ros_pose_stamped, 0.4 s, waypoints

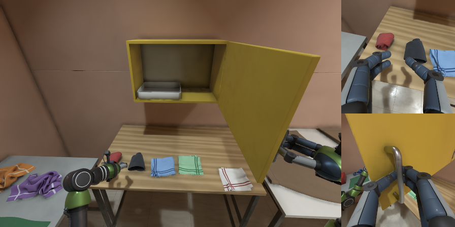R 452 -264 1229, 59 80 0, 80 -59 0, 0, tips 0 -4 144, 12 4 147, -12 4 146. L 637 303 911, 81 13 -58, 16 -99 0, 30, tips 0 24 145, 12 -23 146, -12 -23 147. Base. Head 3 29. Camera 124 4 1492, 88 4 -48, 5 -100 0
right_pose: {position: {x: 0.4523, y: -0.2640, z: 1.2286}, orientation: {x: -0.630, y: -0.317, z: -0.632, w: 0.319}}
right_gripper: {position: 0.0000}
right_thumb: {thumb_x: 0.0000, thumb_y: -0.0042, thumb_z: 0.1441}
right_index: {index_x: 0.0115, index_y: 0.0037, index_z: 0.1466}
right_middle: {middle_x: -0.0115, middle_y: 0.0041, middle_z: 0.1463}
left_pose: {position: {x: 0.6373, y: 0.3035, z: 0.9109}, orientation: {x: -0.885, y: -0.070, z: -0.459, w: 0.038}}
left_gripper: {position: 0.0302}
left_thumb: {thumb_x: 0.0000, thumb_y: 0.0241, thumb_z: 0.1453}
left_index: {index_x: 0.0115, index_y: -0.0232, index_z: 0.1464}
left_middle: {middle_x: -0.0115, middle_y: -0.0232, middle_z: 0.1466}
base: {forward: 0.0000, left: 0.0000, turn_left: 0.000}
head: {pan: 0.050, tilt: 0.498}

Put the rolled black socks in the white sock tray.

right_gripper: {position: 0.0116}
right_thumb: {thumb_x: 0.0000, thumb_y: -0.0174, thumb_z: 0.1447}
right_index: {index_x: 0.0115, index_y: 0.0158, index_z: 0.1465}
right_middle: {middle_x: -0.0115, middle_y: 0.0161, middle_z: 0.1462}
left_pose: {position: {x: 0.6442, y: 0.2958, z: 0.9055}, orientation: {x: -0.885, y: -0.070, z: -0.459, w: 0.038}}
left_gripper: {position: 0.0402}
left_thumb: {thumb_x: 0.0000, thumb_y: 0.0293, thumb_z: 0.1453}
left_index: {index_x: 0.0115, index_y: -0.0279, index_z: 0.1464}
left_middle: {middle_x: -0.0115, middle_y: -0.0282, middle_z: 0.1466}
base: {forward: 0.0003, left: 0.0000, turn_left: 0.000}
